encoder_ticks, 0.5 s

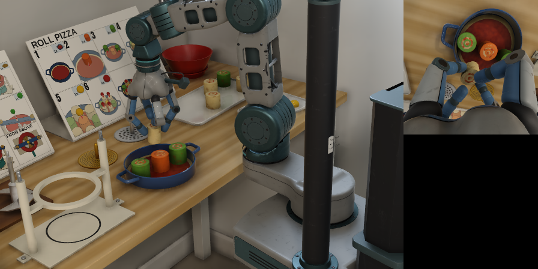R joints -3 -19 -2 114 0 68 -46, 508 123 97, 0 0 -100, 38 93 0, 30, tips 0 -25 157, 21 0 125, 0 24 157, -21 0 125. Torso joints 517. Camera -734 979 812, 70 -57 -44, -65 -76 -5
2012,1835,2022,3349,2047,2821,1526,30,0,-25,157,21,0,125,0,24,157,-21,0,125,517

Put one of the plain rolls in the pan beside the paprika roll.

2016,1830,2060,3418,2047,2713,1526,15,0,-18,154,21,0,125,0,12,152,-21,0,125,517
